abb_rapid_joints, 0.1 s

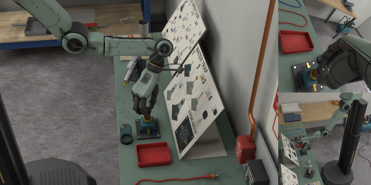R joints 10 27 58 -27 -111 131, 538 -181 119, 0 0 -100, -82 -57 0, 27, tips 20 33 148, 30 79 149, 8 78 149, -13 49 74. Torso joints 825. Camera 261 -1350 1226, 16 75 -65, 97 -23 -3
MoveAbsJ [10.0,27.3,57.8,-26.8,-111.1,131.2], vmax, fine, tool0;
g_MoveTo 26.7;
Set_thumb [20.0,33.0,148.3];
Set_index [30.4,79.0,149.5];
Set_middle [8.1,78.5,149.1];
Set_ring [-13.3,48.7,73.9];
Set_torso [824.9];

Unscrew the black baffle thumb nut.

MoveAbsJ [8.3,21.6,67.0,-32.3,-106.9,116.4], vmax, fine, tool0;
g_MoveTo 12.0;
Set_thumb [20.5,44.5,145.7];
Set_index [29.8,74.3,148.2];
Set_middle [8.0,74.0,147.5];
Set_ring [-13.3,49.7,70.9];
